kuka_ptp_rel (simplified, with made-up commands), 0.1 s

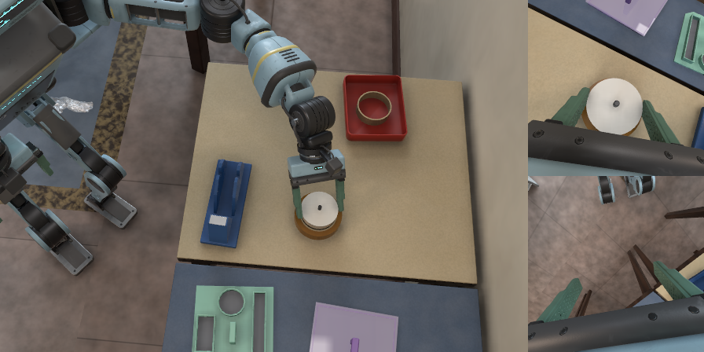R joints 150 34 -80 123 -58 98 -87, 348 -112 236, 0 0 -100, 0 100 0, 110. L joints 119 39 -89 59 -76 51 -27, 757 272 58, 49 -41 -77, -65 -76 -1, 79. Torso joints 315. Base. Camera 937 -154 1159, -26 34 -90, 78 63 1

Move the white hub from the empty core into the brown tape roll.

L: PTP_REL {A1 -0.38, A2 -0.20, A3 0.10, A4 -0.44, A5 0.08, A6 -0.21, A7 -0.40}
L: GRIP(72.0)
